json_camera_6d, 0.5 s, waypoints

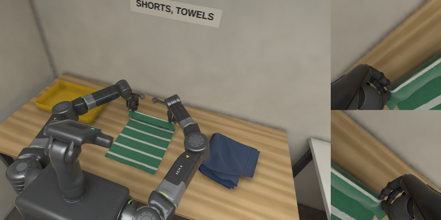R 30 69 1246, -13 83 55, 31 -49 82, 0, tips 16 48 121, 26 58 125, 4 59 125, -13 53 122, -27 54 109. L -197 2 1292, -14 83 55, -31 49 -82, 0, tips 16 -47 121, 25 -58 125, 4 -57 125, -12 -51 122, -28 -54 109. Base. Camera 1010, 8 -72 -69
{"right": {"position": [0.030, 0.069, 1.246], "rotation": [-0.943, -0.276, 0.186, 0.305, -0.492, 0.815], "gripper": 0.000, "thumb": [0.016, 0.048, 0.121], "index": [0.026, 0.058, 0.125], "middle": [0.004, 0.059, 0.125], "ring": [-0.013, 0.053, 0.122], "little": [-0.027, 0.054, 0.109]}, "left": {"position": [-0.197, 0.002, 1.292], "rotation": [0.941, 0.282, -0.189, -0.310, 0.489, -0.815], "gripper": 0.000, "thumb": [0.016, -0.047, 0.121], "index": [0.025, -0.058, 0.125], "middle": [0.004, -0.057, 0.125], "ring": [-0.012, -0.051, 0.122], "little": [-0.028, -0.054, 0.109]}, "base": [0.000, 0.000, 0.000]}

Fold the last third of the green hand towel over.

{"right": {"position": [0.023, 0.101, 1.248], "rotation": [-0.943, -0.277, 0.186, 0.276, -0.334, 0.901], "gripper": 0.000, "thumb": [0.020, 0.075, 0.104], "index": [0.020, 0.039, 0.117], "middle": [0.005, 0.048, 0.120], "ring": [-0.013, 0.053, 0.122], "little": [-0.027, 0.054, 0.109]}, "left": {"position": [-0.209, 0.033, 1.294], "rotation": [0.941, 0.279, -0.191, -0.281, 0.330, -0.901], "gripper": 0.000, "thumb": [0.020, -0.075, 0.104], "index": [0.020, -0.038, 0.116], "middle": [0.005, -0.046, 0.120], "ring": [-0.012, -0.051, 0.122], "little": [-0.028, -0.054, 0.109]}, "base": [0.000, 0.000, 0.000]}
